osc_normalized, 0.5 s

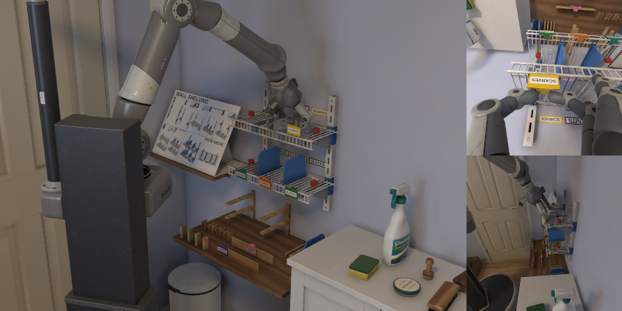R 556 -404 548, 40 -26 -88, 50 86 -2, 16, tips 0 -23 158, 30 97 176, 0 17 160, -30 95 175. Base. Camera -1366 -697 1131, 91 25 -34, 26 -97 0

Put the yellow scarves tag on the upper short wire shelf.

[-0.017, -0.004, -0.087, 0.018, -0.009, 0.014, 0.99, 0.000, 0.000, 0.000, 0.000, 0.000, 0.000, 0.000, 0.000, 0.000, 0.000, 0.000, 0.000, 0.000, 0.000, 0.000]
